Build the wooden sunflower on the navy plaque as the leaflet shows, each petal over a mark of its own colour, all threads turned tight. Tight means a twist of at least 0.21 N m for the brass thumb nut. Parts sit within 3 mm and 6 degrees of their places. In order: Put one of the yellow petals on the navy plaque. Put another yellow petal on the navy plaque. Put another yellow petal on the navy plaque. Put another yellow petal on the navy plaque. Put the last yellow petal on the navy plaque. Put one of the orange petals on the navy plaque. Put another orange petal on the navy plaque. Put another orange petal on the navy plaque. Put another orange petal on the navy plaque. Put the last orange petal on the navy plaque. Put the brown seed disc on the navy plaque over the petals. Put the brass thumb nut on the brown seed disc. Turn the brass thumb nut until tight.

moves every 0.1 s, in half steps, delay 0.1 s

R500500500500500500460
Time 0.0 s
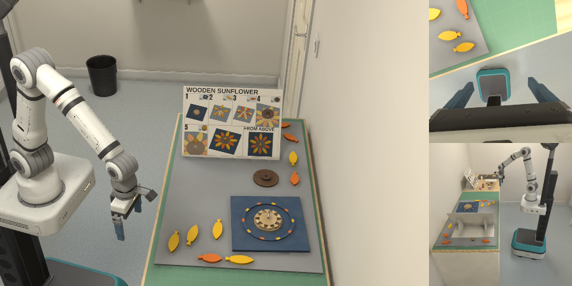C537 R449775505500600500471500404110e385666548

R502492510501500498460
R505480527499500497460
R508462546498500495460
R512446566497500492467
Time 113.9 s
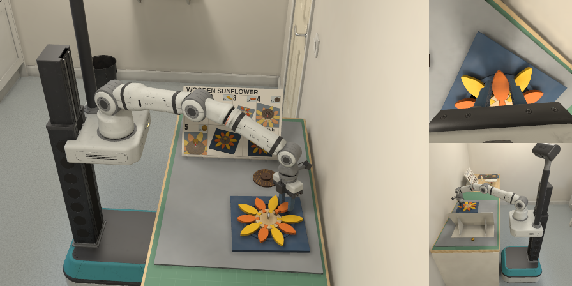C537 R580820574504600491560491420034e497740619

hold
R496506503
R496510504501500503500
R498514504
R499516502
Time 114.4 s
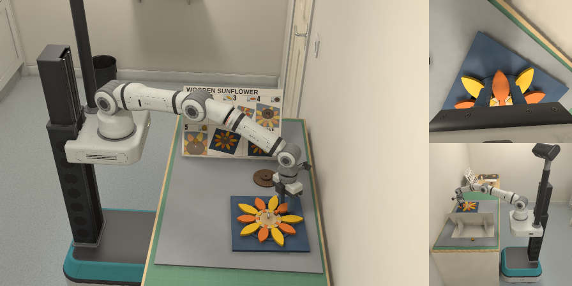C537 R580821575503600492560492420034e497741619

R500516500
R500512500
R499510502
hold
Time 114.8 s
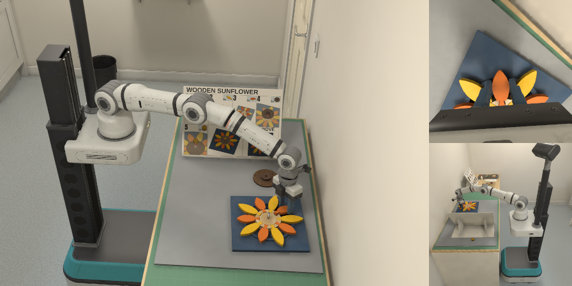C537 R580824575503600492560491420034e497743619

hold
R499492502
R500478500
R500478500506498492500
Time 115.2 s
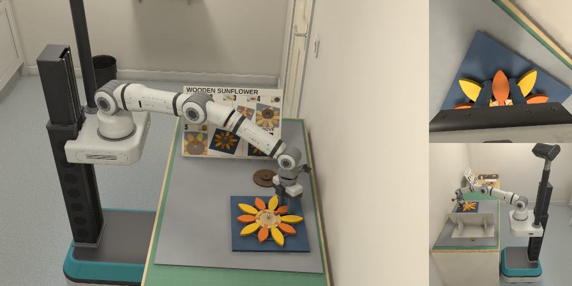C537 R580823575503600492560492420034e497742619

R498488499512496486500
R498496499513496482500
R500498500513496482500
R500498500508498488500
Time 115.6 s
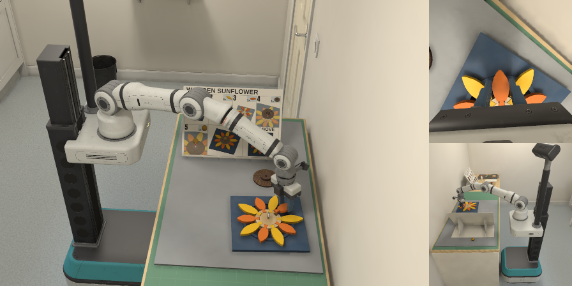C537 R580821575513599500561492421034e493734616

hold
hold
hold
hold
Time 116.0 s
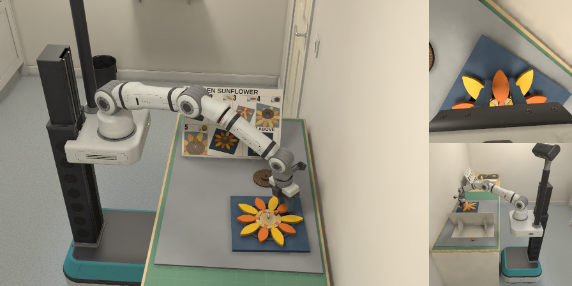C537 R580821575516599502561492421034e493734615

R499502502502498501500
R499504502
R499510502
R499514502
R499516502
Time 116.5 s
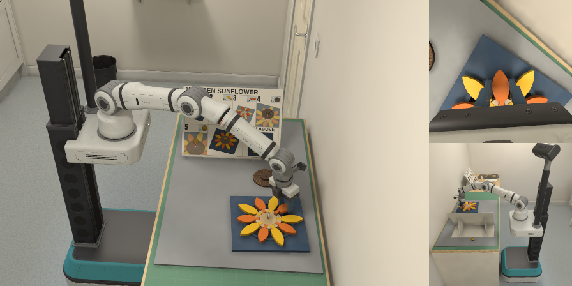C537 R580822575516599503562493422034e493735615

R500514500
R499510502
hold
hold
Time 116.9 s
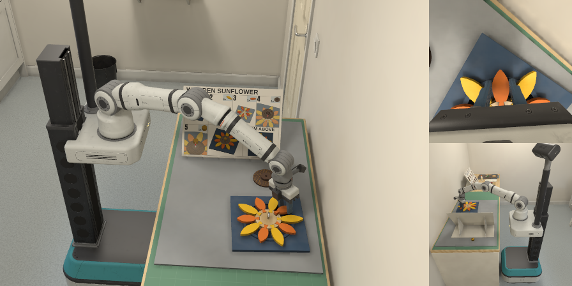C537 R580824575516599503562492422034e493736615

R499508502502500501510
R499508502502500501506
hold
hold
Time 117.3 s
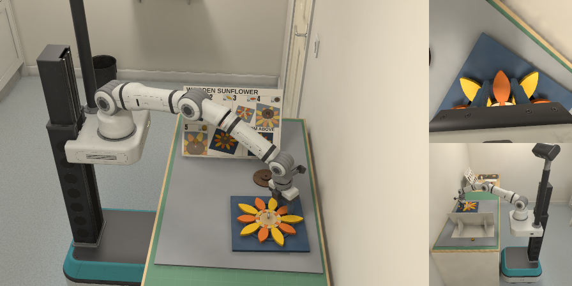C537 R580825575515599504562493422040e494737615

R501494498
R501486498
R498476499
R500468500
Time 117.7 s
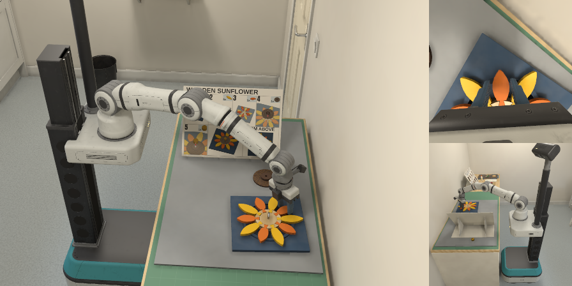C537 R580823575516599504562493422040e493736615

R500468500
R500478500
R500486500
hold
